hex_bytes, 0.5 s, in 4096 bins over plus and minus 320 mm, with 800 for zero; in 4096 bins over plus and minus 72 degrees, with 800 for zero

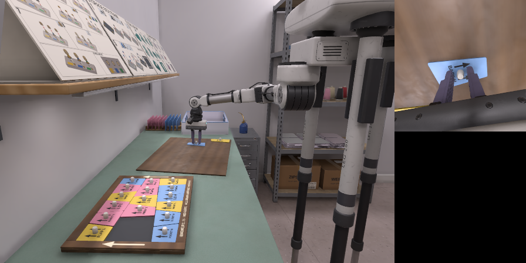R -8 386 1363, 0 100 0, -98 -1 18, 26. Base. Camera 410, 0 23 97, 100 1 0

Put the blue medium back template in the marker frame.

800800800800800800FFF800800800
